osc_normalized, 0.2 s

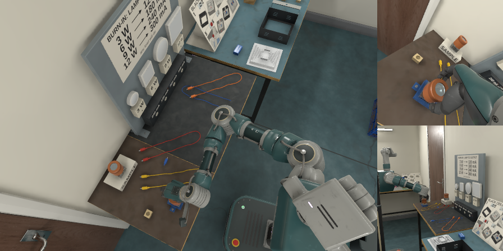R 474 26 84, -1 0 -100, 100 -6 -1, 64, tips 15 7 125, 24 86 125, 7 87 125, -10 41 63, -21 39 56. Base. Camera 299 145 1185, 18 -38 -91, -95 -29 -7

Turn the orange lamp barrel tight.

[0.000, 0.000, 0.000, 0.001, -0.002, 0.614, -0.34, 0.000, 0.000, 0.000, 0.000, 0.000, 0.000, 0.000, 0.000, 0.000, 0.000, 0.000, 0.008, 0.000, 0.000, 0.000, 0.000, 0.000, 0.000]
